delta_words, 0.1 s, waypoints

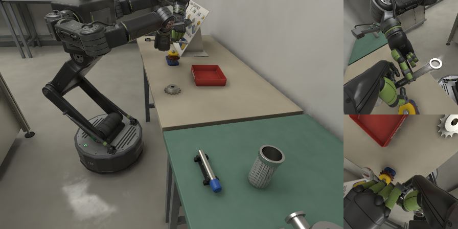R -26 321 1026, -14 22 97, 6 98 -21, 1, tips 15 38 124, 24 55 126, 6 54 125, -10 42 56, -22 42 52. L 4 329 1031, -26 96 4, -15 -8 98, 19, tips 17 -23 107, 17 -71 107, 6 -43 71, -10 -41 61, -22 -41 55. Base. Camera 1325, 3 61 79, 100 -4 0

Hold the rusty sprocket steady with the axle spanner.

R right 1 up 1 tipaway 0 close 1t501513496i497490496m500496498r500501499l501500500 L up 30 away 10 open 9t499507501i498492501m500499503r500500502l501502503 B499500500
